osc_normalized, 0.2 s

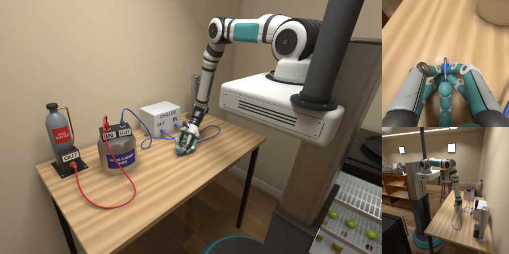R 479 45 15, -17 69 -71, 71 -42 -57, 19, tips 0 -20 147, 19 -7 147, 8 8 144, 13 -17 93, -9 -4 144. Base. Camera -162 668 606, 61 -65 -45, -71 -70 5

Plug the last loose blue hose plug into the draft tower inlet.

[0.000, 0.000, 0.000, 0.000, 0.000, 0.000, 0.96, 0.000, 0.000, 0.000, 0.000, 0.000, 0.000, 0.000, 0.000, 0.000, 0.000, 0.000, 0.000, 0.000, 0.000, 0.000, 0.000, 0.000, 0.000]
